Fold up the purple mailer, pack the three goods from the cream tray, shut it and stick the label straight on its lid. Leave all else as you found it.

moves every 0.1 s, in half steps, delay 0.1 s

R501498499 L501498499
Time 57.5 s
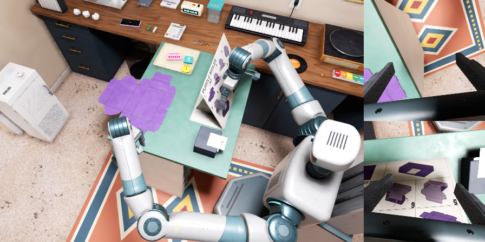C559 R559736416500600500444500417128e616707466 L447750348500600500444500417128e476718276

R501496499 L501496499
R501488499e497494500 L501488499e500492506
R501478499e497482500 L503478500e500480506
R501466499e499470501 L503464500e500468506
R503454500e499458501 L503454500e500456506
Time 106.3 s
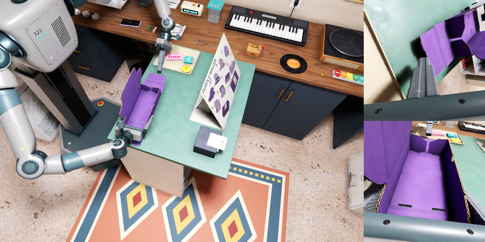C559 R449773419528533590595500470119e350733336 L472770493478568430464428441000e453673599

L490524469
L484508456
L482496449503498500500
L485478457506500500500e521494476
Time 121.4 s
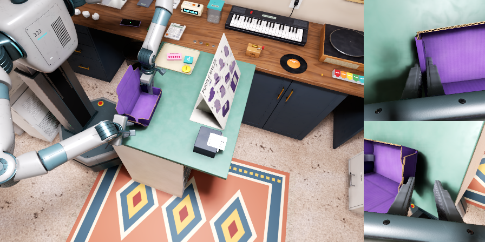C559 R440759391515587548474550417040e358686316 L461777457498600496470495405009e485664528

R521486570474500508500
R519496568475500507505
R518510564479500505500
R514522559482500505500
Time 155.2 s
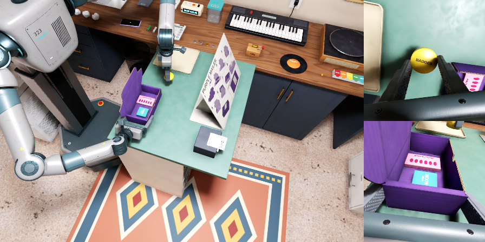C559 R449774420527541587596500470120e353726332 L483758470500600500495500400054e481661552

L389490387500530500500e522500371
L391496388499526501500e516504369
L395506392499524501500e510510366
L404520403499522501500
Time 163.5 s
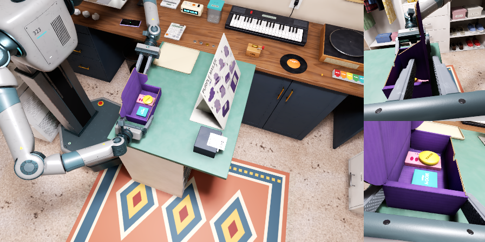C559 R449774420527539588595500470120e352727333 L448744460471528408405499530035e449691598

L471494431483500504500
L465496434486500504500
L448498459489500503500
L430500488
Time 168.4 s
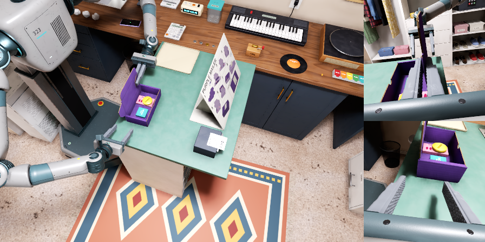C559 R427766394527546584595500470062e331714321 L443744447471516406404500530008e451705590

R409436529493500502488
R436444550496500502500
R472462569
R503480578
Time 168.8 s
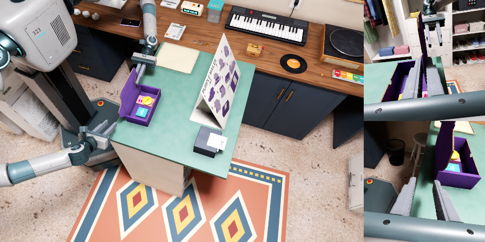C559 R414757398527550582595499470036e319703316 L443744447471516406404500529008e451705590

R525490574
R538496553
R550498526
R558498504
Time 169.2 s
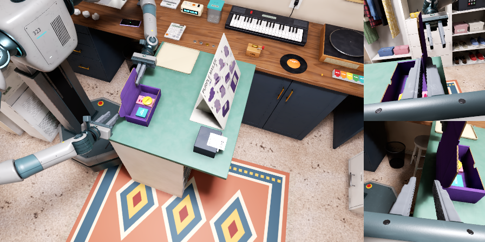C559 R418756409526550583595500470036e324706317 L443745447471516406404500530008e451705590

R565498497
R564498504
R561498519
R552498538
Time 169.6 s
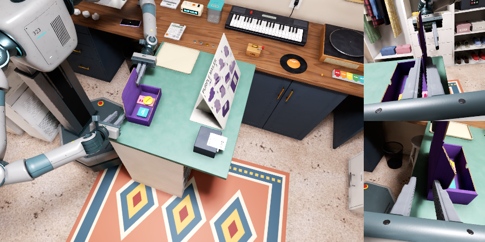C559 R427756409526550583596500470035e332709318 L444744447473516405404500527009e450705591

R540498552e559512515
R529498561
R522498571
R513498563
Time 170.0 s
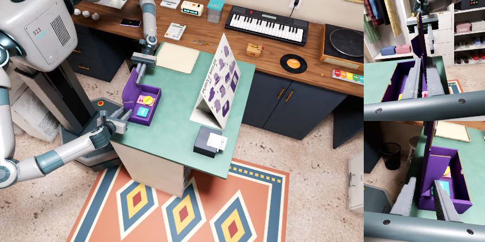C559 R434756416526550583595500470036e341711320 L443745448472516405404500528008e450705591

R505498542
R497498521
R495498509
hold
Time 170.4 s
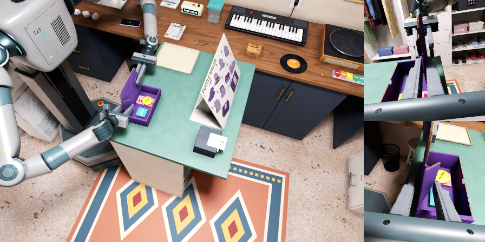C559 R435756422526550583595500470036e346712322 L443745448470516406405500530008e451705590

hold
R497498500500498500464
hold
hold
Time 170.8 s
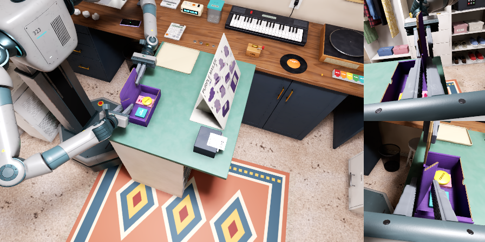C559 R435756423526550583595500470014e346712322 L443745448470517406405499530009e451704590

R497498500
hold
hold
R498500496500498500528
R498496487
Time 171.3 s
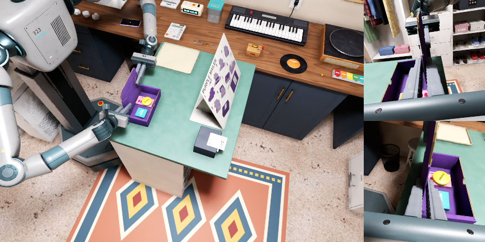C559 R435756422526550583595500470008e346712322 L443745447471517406404500529008e451705590

R491480465
R481460443
R474442428
R469432429501500499494
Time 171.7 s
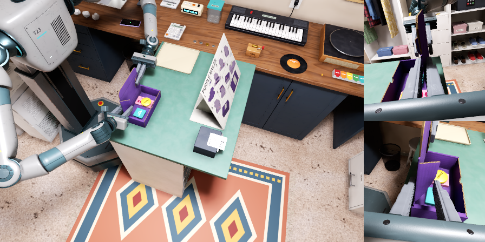C559 R434753417526550583595500470036e344711321 L443745447470517406405500530009e451704590

R465422452504500498500
R461414481507500498500 L499498501500500500500
R455404505508498497500 L499498501
R454400518508498497500
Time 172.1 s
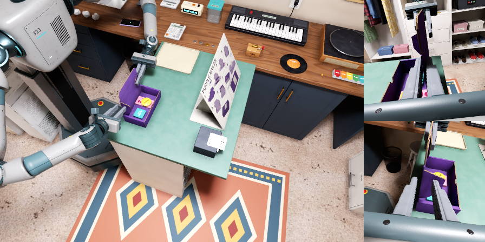C559 R429741410526548583595500470030e335704316 L443745447470517406405500530009e451704590

R452398524511500497500e469460483
R456404531511500497500
R477428552
R503456581
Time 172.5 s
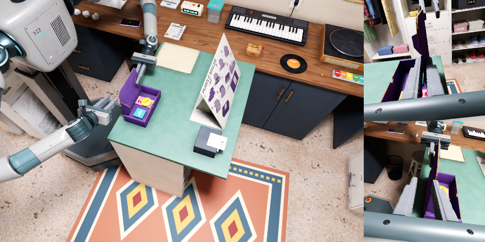C559 R422726413527544586595500470030e330698314 L443745447470517406405500530009e451704590

R525480601
R534490611
R537494614
R538494607e612516534
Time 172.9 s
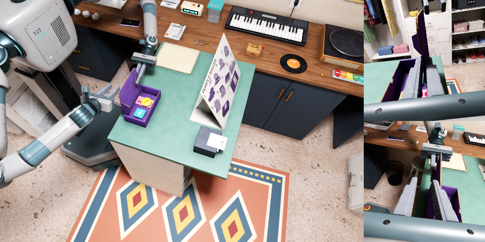C559 R425722428527543586595500470030e340699315 L443745447470517406405500530009e451704590

R539496576e591508528
R540498539
R541500508
R541504491500500500505
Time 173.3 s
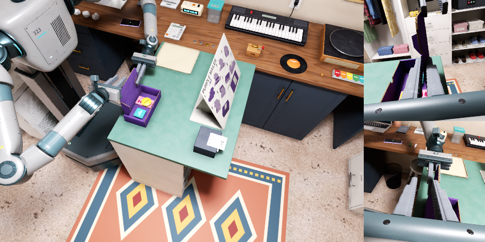C559 R432722439527542586596500470030e355701319 L443745448471517406405500530009e451704590

R540512485
R537522480
R528532469
R517544454
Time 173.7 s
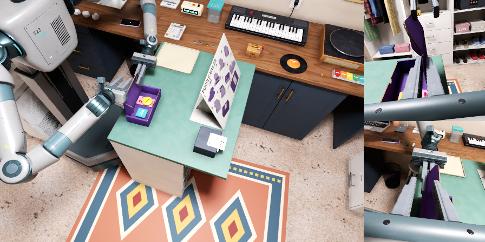C559 R438724437526542587596500471034e358702321 L444745448472518406404498528009e451704590

R499554432
R487560419
R484546431
R488532454497502500496
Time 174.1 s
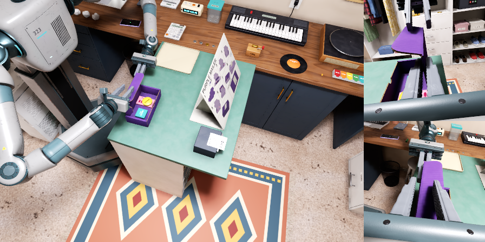C559 R439731429526541587596500471035e353706321 L443745447471518406404499529009e451704590

R493516478
R498510493
hold
hold
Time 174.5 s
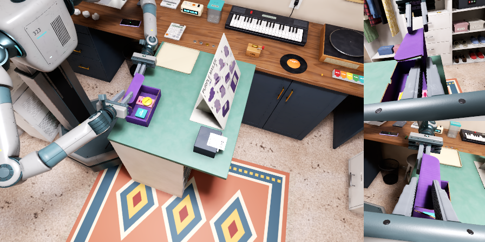C559 R438733425527542587596499471031e348707320 L443745447471517406404500530008e451704590

hold
hold
L501500501500500500540
L508504500500500500540
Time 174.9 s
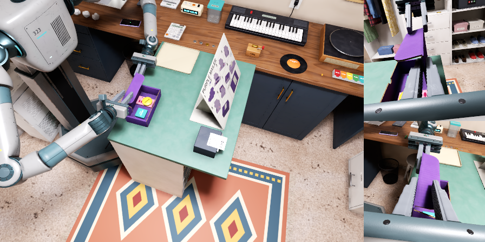C559 R438733425527542587596499471031e348707320 L443745447471518406405500530008e451704590

L534512495503500500540
L556524491507500498540
L570536488514500496540
L569546489519500493540
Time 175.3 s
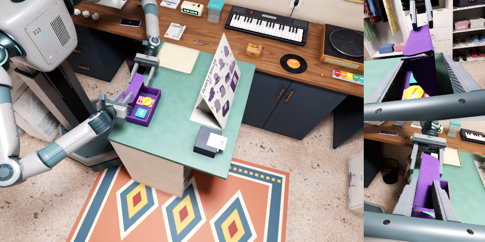C559 R438733425527542587596499470031e348707320 L448747447471519406405500530090e452704589

L553556492522500493538
L538564497524500492500
L523570499524500492500
L511574499522500493500
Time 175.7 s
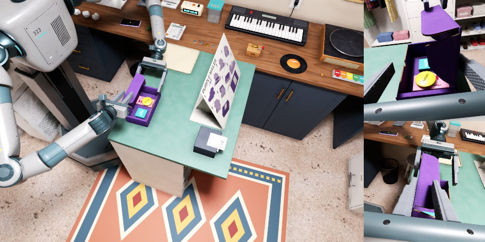C559 R438733425527542587596499470031e349707320 L457756446471530409405499530128e458702583

L501576501517500493500e522498469
L497578503512500495500e511514472
L494572503
L493562502
